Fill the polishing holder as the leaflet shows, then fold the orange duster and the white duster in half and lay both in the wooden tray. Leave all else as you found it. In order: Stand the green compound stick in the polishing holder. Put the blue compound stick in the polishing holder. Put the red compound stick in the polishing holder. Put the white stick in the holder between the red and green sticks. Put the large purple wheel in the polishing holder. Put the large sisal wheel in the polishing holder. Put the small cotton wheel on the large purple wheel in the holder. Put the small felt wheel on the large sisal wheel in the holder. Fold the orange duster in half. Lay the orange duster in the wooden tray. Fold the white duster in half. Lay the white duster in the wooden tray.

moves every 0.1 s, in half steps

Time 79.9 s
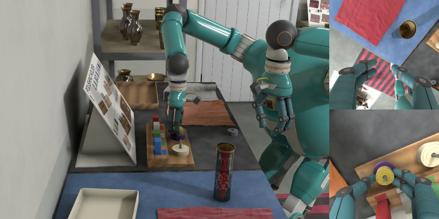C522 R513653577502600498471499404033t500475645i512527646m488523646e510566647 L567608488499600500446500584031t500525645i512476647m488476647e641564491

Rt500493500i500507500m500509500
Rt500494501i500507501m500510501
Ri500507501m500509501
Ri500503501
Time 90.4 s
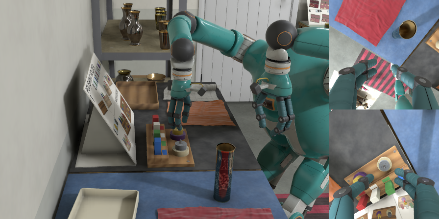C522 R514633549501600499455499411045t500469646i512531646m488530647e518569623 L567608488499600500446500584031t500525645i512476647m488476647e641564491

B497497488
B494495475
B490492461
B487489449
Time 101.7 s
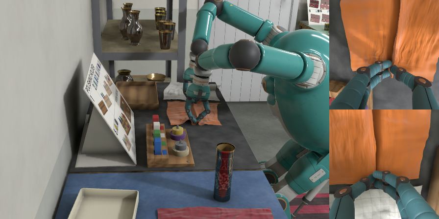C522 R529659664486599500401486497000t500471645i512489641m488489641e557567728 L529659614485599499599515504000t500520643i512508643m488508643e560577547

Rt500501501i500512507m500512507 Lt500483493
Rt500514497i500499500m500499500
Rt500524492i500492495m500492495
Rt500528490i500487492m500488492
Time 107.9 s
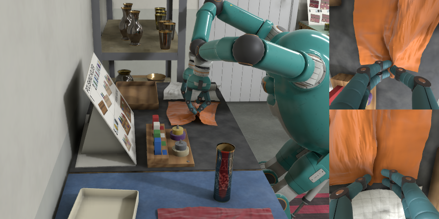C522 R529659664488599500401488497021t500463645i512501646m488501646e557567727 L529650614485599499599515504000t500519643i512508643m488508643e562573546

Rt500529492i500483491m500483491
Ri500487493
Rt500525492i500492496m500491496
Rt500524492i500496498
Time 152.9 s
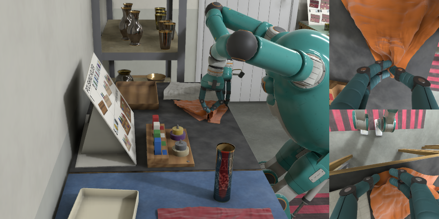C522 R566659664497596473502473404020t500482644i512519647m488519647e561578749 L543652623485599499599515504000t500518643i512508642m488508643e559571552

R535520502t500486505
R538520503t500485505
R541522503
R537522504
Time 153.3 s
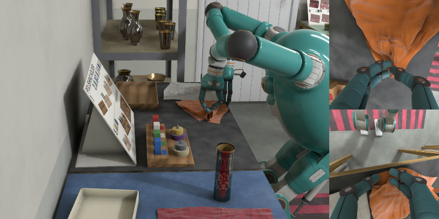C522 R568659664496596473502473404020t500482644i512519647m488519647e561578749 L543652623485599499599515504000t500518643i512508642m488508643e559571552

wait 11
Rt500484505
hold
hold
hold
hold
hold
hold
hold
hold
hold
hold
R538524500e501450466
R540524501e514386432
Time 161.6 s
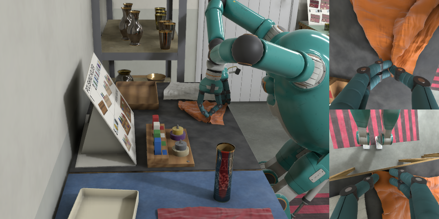C522 R568658662519595474495475403021t500480646i512519647m488519647e563564740 L541654617485599499599515504000t500518643i512508642m488508643e562573546

R500514500
R499516498
R500520497t500498501
R505520496
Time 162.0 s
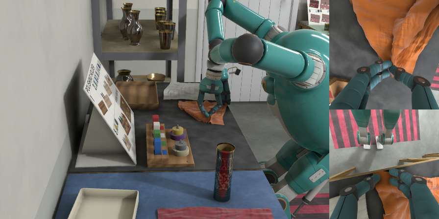C522 R568659663518595475495476403019t500483644i512519647m488519647e563564740 L541654617485599499599515504000t500518643i512508642m488508643e562573547

R507518497t500496503e495500491
R513518497t500495503
R517518496t500494504 L499500498
R522518498t500493504
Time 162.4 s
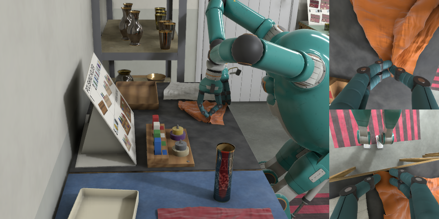C522 R569659663517595475495476403017t500484643i512519647m488519647e563562739 L541654617485599499599515504000t500518643i512508642m488508643e562573547

R523516500497500497500t500492505
R523516500t500490505
R524516501t500488505
R527516501t500486505
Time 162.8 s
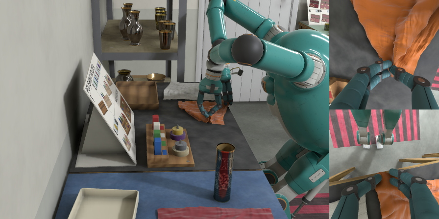C522 R571659663517595474496475403015t500487643i512519647m488519647e564562739 L541654617485599499599515504000t500518643i512508642m488508643e562573546

R524516501t500484506
Rt500484505
Rt500501499
Rt500507497m500501501
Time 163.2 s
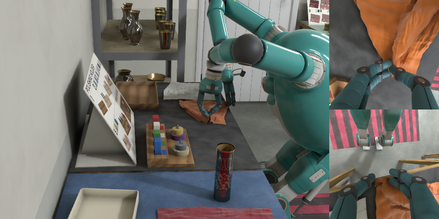C522 R573661663518595474495474404029t500472648i512519647m488518646e564562739 L541654617485599499599515504000t500518643i512508642m488508643e562573546

Rt500508497
R505504503m500501501
R507496505
R508484507504498499500m500501501
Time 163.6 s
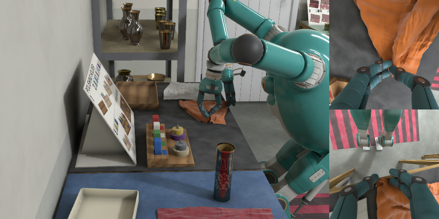C522 R574660663518595474495474404022t500479646i512519647m488519647e564562740 L541654617485599499599515504000t500518643i512508642m488508643e562573546

R504478512507498497500
R504478517509498495500
R502484522509498492500m500499500
R503490523509498492500
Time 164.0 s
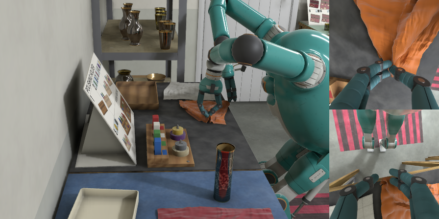C522 R575656667522596480496480402022t500480646i512519647m488520647e566560742 L541654617485599499599515504000t500518643i512508642m488508643e562573546

R503496516506498495500
hold
R500500500
hold
L499500498
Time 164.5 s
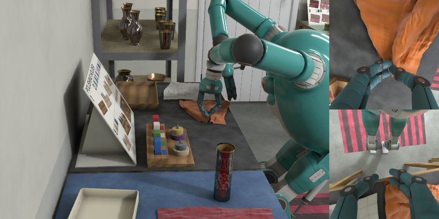C522 R575655669524596482496483402022t500480646i512519647m488519647e566561743 L541654617485599499599515504000t500518643i512508642m488508643e562573546

L491498492
L483498483
L482498478
L481498477
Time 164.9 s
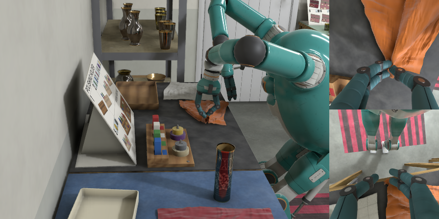C522 R575655669524596482496483402022t500480646i512519647m488519647e566561743 L538654614485599499599515504000t500518643i512508642m488508643e563574544

L481496479
L482498481
L489498486
hold
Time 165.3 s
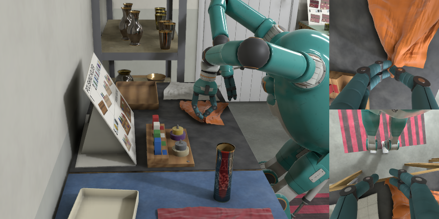C522 R575655669524596482496483402022t500480646i512519647m488519647e566561743 L535653610485599500599515504000t500518643i512508642m488508643e565574541

hold
hold
R517504496508498494500e492494478
R535510495513498487500e483496460
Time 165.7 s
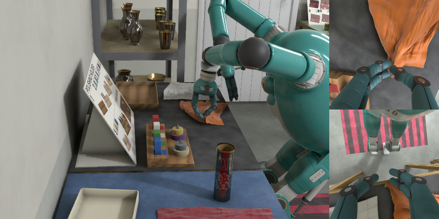C522 R578656669527595486496487401022t500480646i512519647m488519647e566560741 L535653610485599500599515504000t500518643i512508642m488508643e565574541

R539518494514496486500e478504456
R532524495511496488500e476512460
R519530498507498492500e479518474
R506530498e485514484
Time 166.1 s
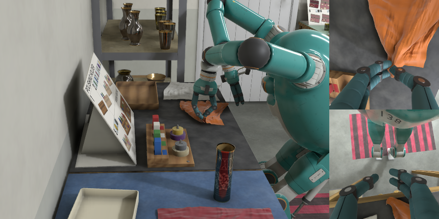C522 R584661668534594493498494400022t500480646i512519647m488519647e561562733 L535653610485599500599515504000t500518643i512508642m488508643e565574541

R500520500e492508491
hold
hold
hold
R489504506503490510500
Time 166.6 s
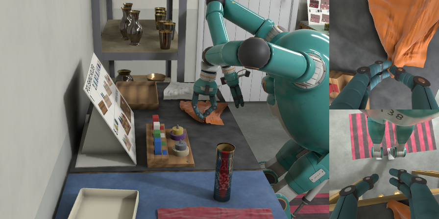C522 R584663668534594493497494400022t500480646i512519647m488519647e560563732 L535653610485599500599515504000t500518643i512508642m488508643e565574541

R480510511506478521500
R477512513507474525500
R476510512506478523500e502486480
R479508509504486517500e497502497
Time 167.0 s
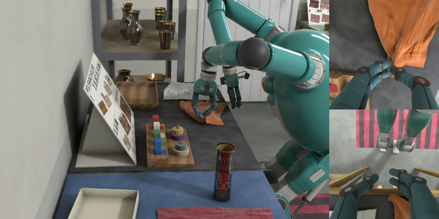C522 R579665671519598502514499401022t500480646i512519647m488519647e560560726 L535653610485599500599515504000t500518643i512508642m488508643e565574541

R483504504502494512500e497506505
R484502500499498508500
R487500500
R492500499
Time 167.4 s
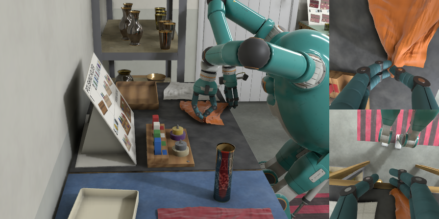C522 R575666671512599502518500402022t500480646i512519647m488519647e560560727 L535653610485599500599515504000t500518643i512508642m488508643e565574541

hold
hold
hold
R499498498
R496496498
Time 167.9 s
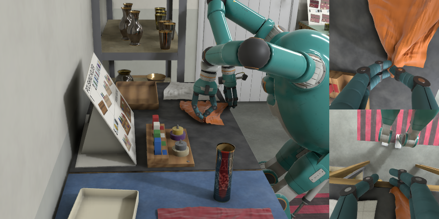C522 R575666671512599502518500402022t500480646i512519647m488519647e560561727 L535653610485599500599515504000t500518643i512508642m488508643e565574541

R494492499
R497488500
R497486500
R497486500m500499499
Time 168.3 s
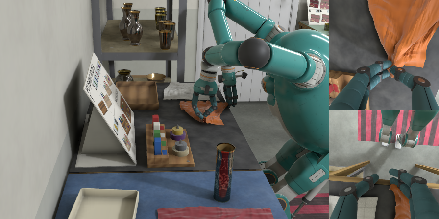C522 R574663672513599503518500402023t500480646i512519647m488520648e561560728 L535653610485599500599515504000t500518643i512508642m488508643e565574541

R496486498
R496486498
R494484499m500498499
R493484498m500497498
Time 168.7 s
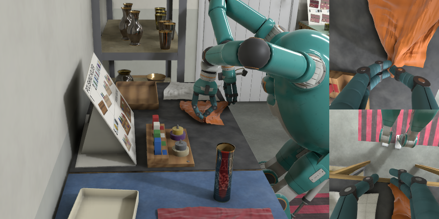C522 R574661672513599503518500402023t500480646i512519647m488520647e562559730 L535653610485599500599515504000t500518643i512508642m488508643e565574541

R493486498
R496488498m500497499
Rm500499500
R500498500m500501501
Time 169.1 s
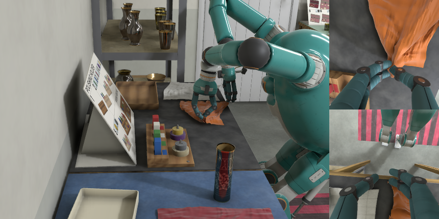C522 R573659671512599502518500402021t500480646i512519647m488518646e563558731 L535653610485599500599515504000t500518643i512508642m488508643e565574541

hold
hold
R507492499500502497500
R516486497502502493500
R523492494501504489500
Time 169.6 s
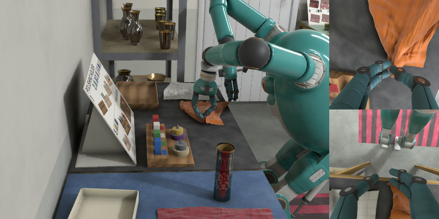C522 R576657671516599503516500401022t500480646i512519647m488519646e563557731 L535653610485599500599515504000t500518643i512508642m488508643e565574541

R529504492502508483500e493506488
R531508491502510483500e490510485
R527506491502508486500
R516504495501504492500 L499500498
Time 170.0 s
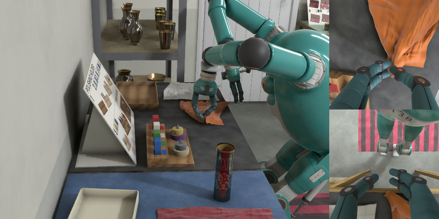C522 R582658669527596503510500401022t500480646i512519647m488519646e561559729 L535653610485599500599515504000t500518643i512508642m488508643e565574541

hold
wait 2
Rt500498501i500503501m500503501
Rt500485504i500516504m500516504
Rt500467505i500535504m500535504
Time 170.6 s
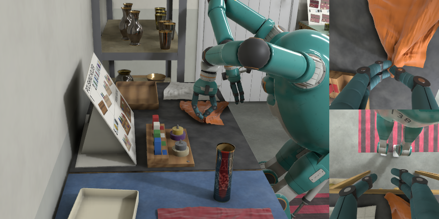C522 R582658669527596503510500401038t500472648i512528650m488527649e561560729 L535653610485599500599515504000t500518643i512508642m488508643e565574541

Rt500453500i500542500m500547500
Rt500462497i500540496m500537497
Rt500478496m500525495
Rt500489497
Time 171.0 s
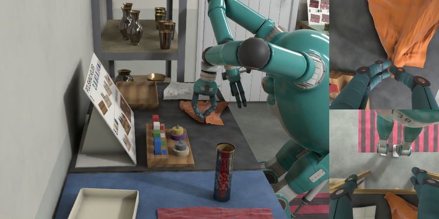C522 R582658669527596503510500401124t500429647i512571648m488570648e561560729 L535653610485599500599515504000t500518643i512508642m488508643e565574541

hold
hold
R496498498500494500500t500502500i500499500m500498500
R493494495500490503500t500510503i500493503m500492503
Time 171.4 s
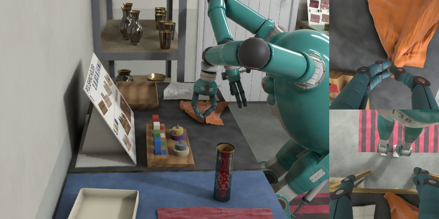C522 R582658669527596503513500401126t500427647i512573647m488572647e561560729 L535653610485599500599515504000t500518643i512508642m488508643e565574541

R492492493499488506500t500504499i500496500m500496500
R491492495499486506500i500497499m500496499
R491492495499486506500t500499497
R492492493498486504500t500502499i500498499m500497499
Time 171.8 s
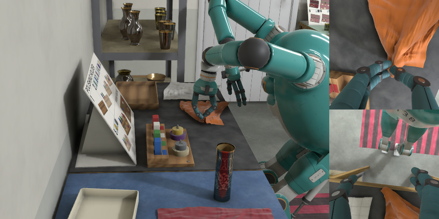C522 R580656668522597505523500403119t500431645i512568647m488567647e561559727 L535653610485599500599515504000t500518643i512508642m488508643e565574541

R493494495500488503500t500504500i500496500m500496500
R492494496501488504500t500504500i500496500m500495500
R491492495499486506500t500504500i500496500m500496500
R491492495498486504500t500503500i500496500m500495500
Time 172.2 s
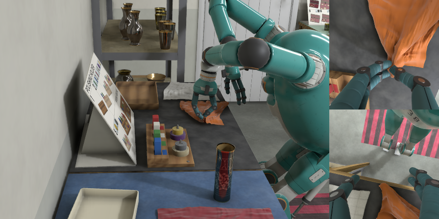C522 R578654667518598507532500405108t500436646i512563647m488561647e561558726 L535653610485599500599515504000t500518643i512508642m488508643e565574541

R491494495498488504500t500503500i500496500m500496500
R491494495498488504500i500496500m500495500e503490495
R492492493498486504500t500503500i500496500m500496500
R493492495498488504500t500507500i500496500m500495500
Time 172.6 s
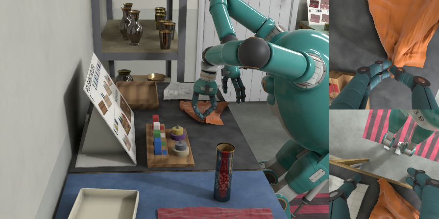C522 R576653666515599507542500409100t500440646i512558647m488556647e562557725 L535653610485599500599515504000t500518643i512508642m488508643e565574541

R492494496498488504500t500503500i500496500m500496500
R491494495497486505500t500506500i500496500m500495500
R491496495497486505500t500502500i500496500m500496500
R492496496498486504500t500506500i500496500m500495500
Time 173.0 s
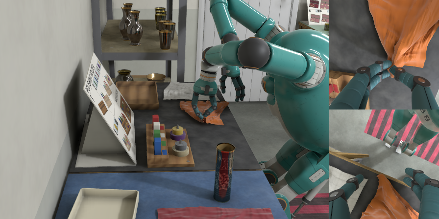C522 R574652665511599506550500414090t500445646i512554647m488551646e562556726 L535653610485599500599515504000t500518643i512508642m488508643e565574541

R491496495498488504500t500502500i500496500m500495500
R491498495498488504500t500506500i500496500m500495500
R491500495498486504500t500507500i500496500m500495500
R491500495498486504500i500492500m500495500
